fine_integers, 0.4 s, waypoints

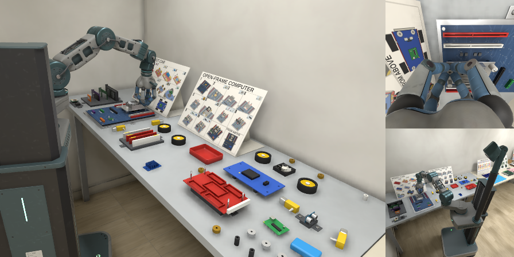R 524 -457 63, 11 4 -99, 41 91 8, 8, tips 0 -13 157, 14 0 157, 0 14 157, -13 0 157. Base. Camera -1012 -257 558, 88 -28 -39, -28 -96 5
52380,-45719,6322,6463,29762,918,788,0,-1287,15661,1359,0,15677,0,1401,15663,-1317,0,15739,0,0,0

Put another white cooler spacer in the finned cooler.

52374,-45720,5544,6453,29705,888,0,0,-410,15185,-142,-100,14797,100,101,14962,86,-100,15027,-9,0,4
